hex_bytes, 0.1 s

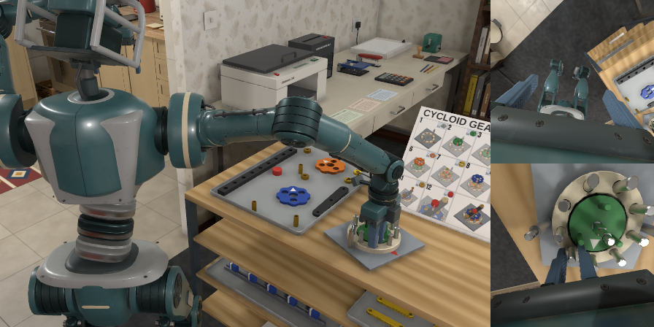R 317 738 962, -1 100 -1, 70 1 72, 20. L -375 409 1346, 0 100 0, 100 0 -2, 110. Base. Camera 780, -1 47 88, 100 1 0

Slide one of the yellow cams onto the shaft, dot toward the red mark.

7FE7FE770800800800D1C800800800800800800000800800800
